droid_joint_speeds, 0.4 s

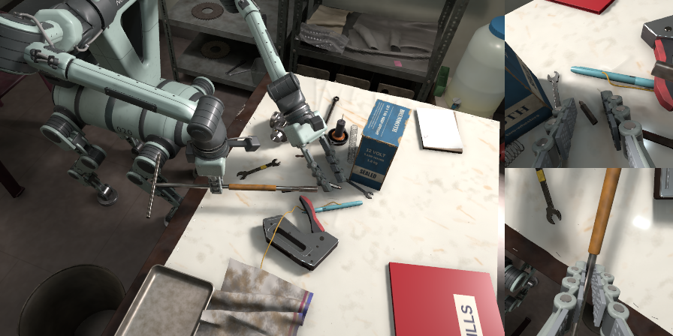R joints -41 130 24 80 -46 77 -14, 559 -407 75, -6 15 -99, 33 -93 -17, 9. L joints 94 -20 -117 34 -93 33 39, 790 -264 27, 66 -38 -64, -50 -87 0, 33. Torso joints 214. Camera 825 -869 793, -23 58 -78, 93 37 0

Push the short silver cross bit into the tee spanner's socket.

[-0.01, 0.00, 0.00, -0.01, 0.00, 0.00, 0.00, 1.00, -0.14, -0.13, 0.08, -0.34, 0.11, 0.01, -0.30, 0.71, 0.000]
